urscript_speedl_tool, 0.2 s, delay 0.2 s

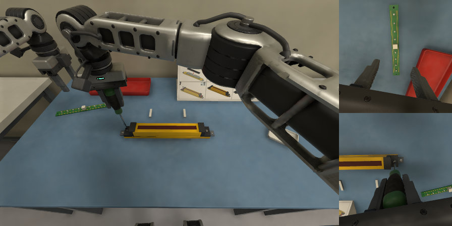R -173 289 296, 0 100 0, -98 0 -20, 29. L -401 314 437, 0 100 0, 0 0 100, 63. Base. Head -2 49. Camera 466, 0 75 66, 100 0 0

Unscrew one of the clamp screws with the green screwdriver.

speedl(in_tool([0.000, -0.005, -0.001, 0.00, 0.00, 2.19]), a=5) # right
rq_move(210) # right
speedl(in_tool([0.000, 0.000, 0.000, 0.00, 0.00, 0.00]), a=5) # left
rq_move(108) # left
set_base([0.000, 0.000, 0.00])
set_head([0.00, 0.00])
